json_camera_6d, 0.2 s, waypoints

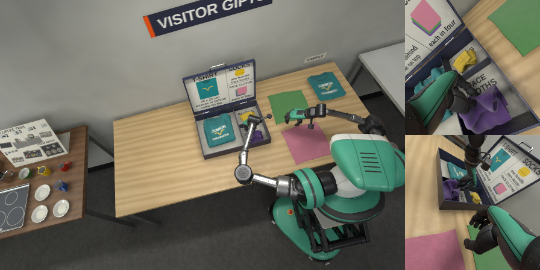R 563 -74 1462, 8 43 90, -89 -37 26, 36, tips 15 21 124, 21 72 125, 4 72 125, -13 73 121, -27 75 109. L 339 -29 1558, 23 69 69, 17 67 -72, 1, tips 8 -34 124, 21 -47 125, 8 -53 128, -13 -48 122, -28 -49 109. Base. Camera 2270, -16 -46 -87
{"right": {"position": [0.563, -0.074, 1.462], "rotation": [-0.443, 0.822, -0.358, -0.893, -0.368, 0.260], "gripper": 0.036, "thumb": [0.015, 0.021, 0.124], "index": [0.021, 0.072, 0.125], "middle": [0.004, 0.072, 0.125], "ring": [-0.013, 0.073, 0.121], "little": [-0.027, 0.075, 0.109]}, "left": {"position": [0.339, -0.029, 1.558], "rotation": [0.959, -0.281, -0.034, 0.171, 0.671, -0.722], "gripper": 0.001, "thumb": [0.008, -0.034, 0.124], "index": [0.021, -0.047, 0.125], "middle": [0.008, -0.053, 0.128], "ring": [-0.013, -0.048, 0.122], "little": [-0.028, -0.049, 0.109]}, "base": [0.000, 0.000, 0.000]}

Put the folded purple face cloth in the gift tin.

{"right": {"position": [0.564, -0.074, 1.461], "rotation": [-0.454, 0.818, -0.354, -0.888, -0.380, 0.260], "gripper": 0.036, "thumb": [0.015, 0.022, 0.124], "index": [0.021, 0.072, 0.125], "middle": [0.004, 0.073, 0.124], "ring": [-0.013, 0.072, 0.121], "little": [-0.027, 0.075, 0.109]}, "left": {"position": [0.337, -0.046, 1.577], "rotation": [0.948, -0.317, -0.013, 0.197, 0.619, -0.761], "gripper": 0.000, "thumb": [0.019, -0.068, 0.110], "index": [0.019, -0.031, 0.117], "middle": [0.005, -0.038, 0.120], "ring": [-0.013, -0.048, 0.121], "little": [-0.028, -0.050, 0.109]}, "base": [0.000, 0.000, 0.000]}
